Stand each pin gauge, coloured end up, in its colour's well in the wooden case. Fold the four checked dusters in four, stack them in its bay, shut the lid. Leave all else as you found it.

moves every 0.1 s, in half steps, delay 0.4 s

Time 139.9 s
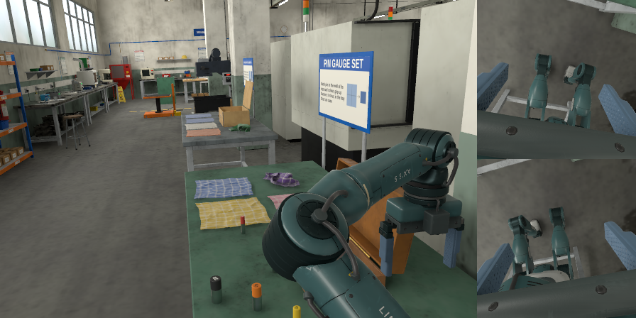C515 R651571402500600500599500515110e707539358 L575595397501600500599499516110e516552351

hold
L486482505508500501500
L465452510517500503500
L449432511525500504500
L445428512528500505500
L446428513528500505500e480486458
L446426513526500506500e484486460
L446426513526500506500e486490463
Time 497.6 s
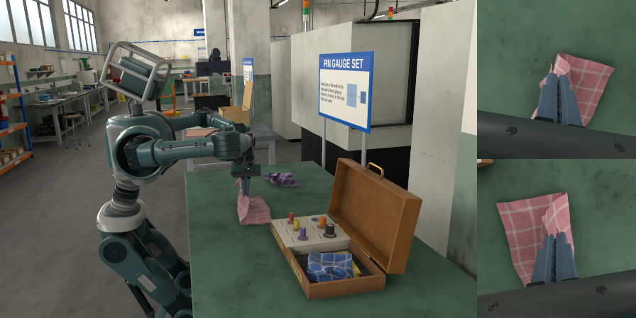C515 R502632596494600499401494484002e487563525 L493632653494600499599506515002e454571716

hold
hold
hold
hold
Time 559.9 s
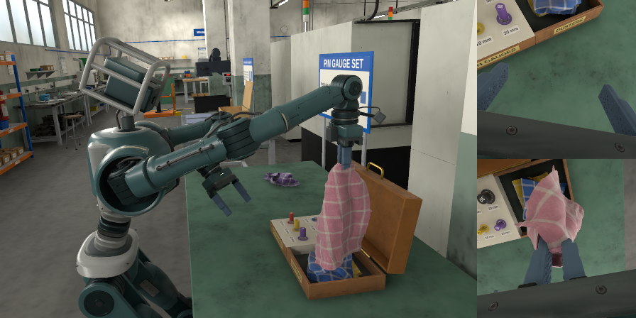C515 R564576483500600500512500401013e497545460 L493615526557574465448500415110e480562617

hold
hold
hold
hold
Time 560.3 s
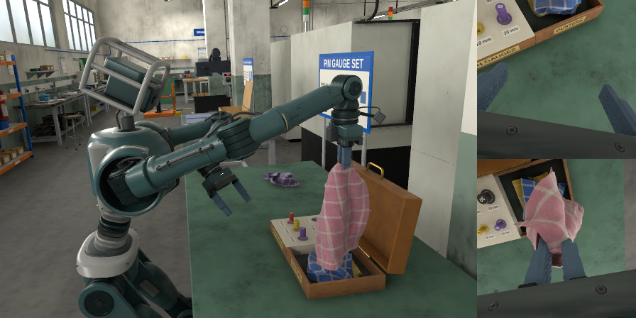C515 R564576483500600500512500401013e497545460 L493615526557574465448500415110e480562617

hold
hold
hold
hold
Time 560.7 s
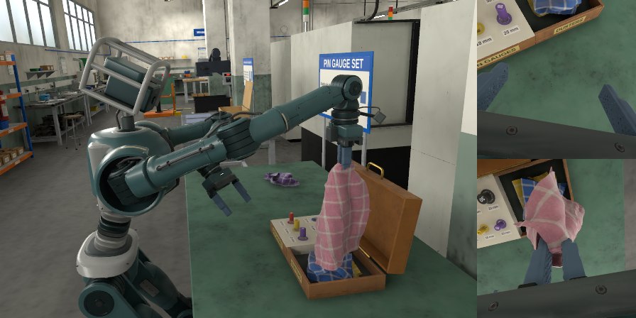C515 R564576483500600500512500401013e497545460 L493615526557574465448500415110e480562617

hold
hold
hold
hold
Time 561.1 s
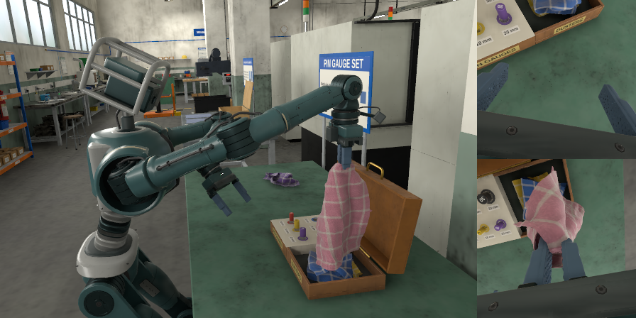C515 R564576483500600500512500401013e497545460 L493615526557574465448500415110e480562617

hold
hold
hold
hold
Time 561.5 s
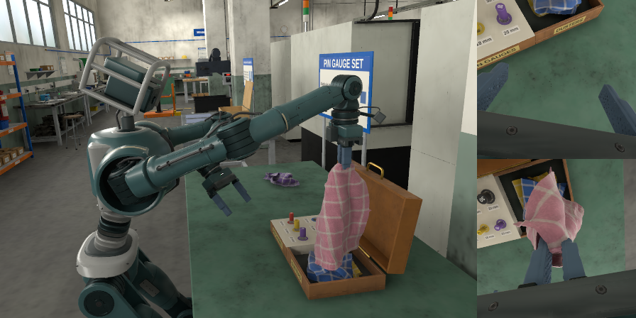C515 R564576483500600500512500401013e497545460 L493615526557574465448500415110e480562617

hold
hold
hold
hold
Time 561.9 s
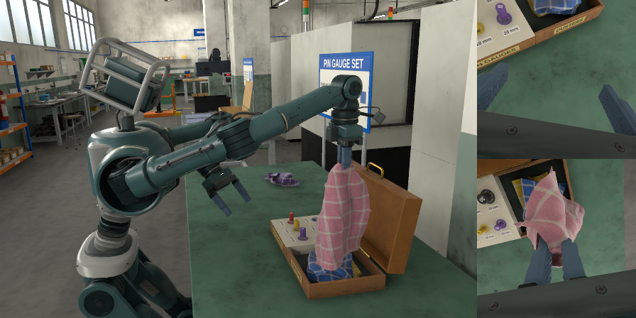C515 R564576483500600500512500401013e497545460 L493615526557574465448500415110e480562617

hold
hold
hold
hold
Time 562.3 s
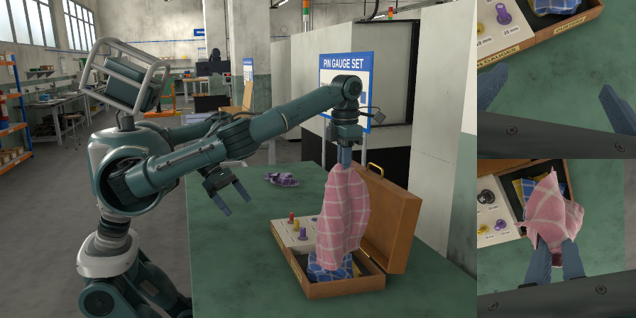C515 R564576483500600500512500401013e497545460 L493615526557574465448500415110e480562617

R498498501 L499500506500500500460
R487490506 L496498532503496505460
R478482513500502500500 L489496561506494508460
R473476517500504500500 L485494576505492511460
R472476519500504500500 L485494579506492513460
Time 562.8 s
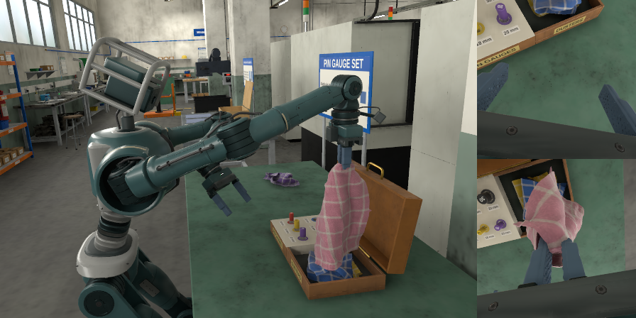C515 R564576483500600500512500401013e497545460 L493615526557574465448500415107e480562617

R474478518 L485494579506492513460
R473476517501504502500 L485496576506492513465
R471476518 L485494576506492513500
R473478517500504500500e490480492 L486494578506492513500
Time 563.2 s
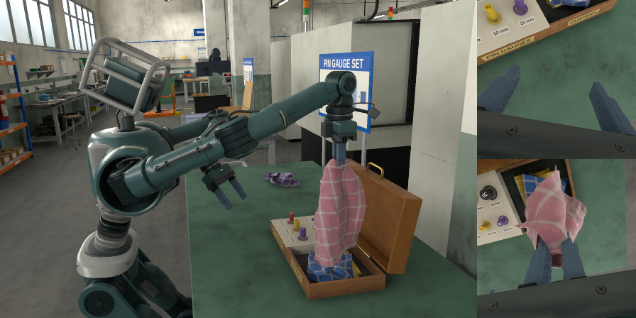C515 R560573486500600500510500400013e495542457 L491614538554579470452499412076e473560630

R474478518 L485494579506492513500
R473476517500502500500 L485494579506492513500
R473476517500502500500 L486494578506492513500
R473480521500504500500e487476502 L487494575506492513500
